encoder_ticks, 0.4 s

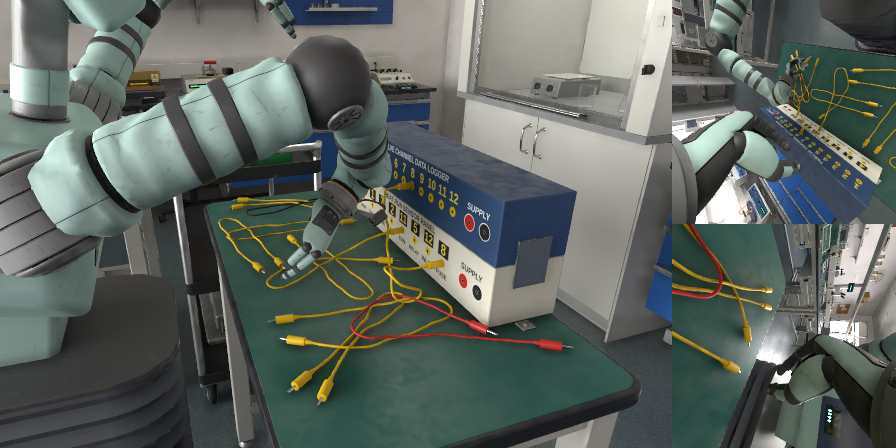R joints 124 35 -118 90 -67 118 -61, 376 -77 95, -56 33 -76, -49 -87 -2, 8, tips 13 25 105, 13 54 105, 6 37 63. L joints 151 83 -94 98 155 -97 -26, 469 220 432, 55 27 -79, 0 95 33, 8, tips 12 -25 104, 13 -54 105, 6 -37 63. Torso joints 176. Base. Camera 218 -733 458, 31 87 -39, 94 -34 -1
3455,2443,700,3074,1288,3392,1353,8,13,25,105,13,54,105,6,37,63,3771,2996,975,3162,3807,947,1748,8,12,-25,104,13,-54,105,6,-37,63,176,0,0,2048

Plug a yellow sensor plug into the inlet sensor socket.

3453,2355,676,3050,1195,3405,1222,8,13,25,105,13,54,106,5,37,62,3769,2997,974,3163,3806,949,1747,8,12,-24,105,13,-54,105,5,-37,62,176,0,0,2048
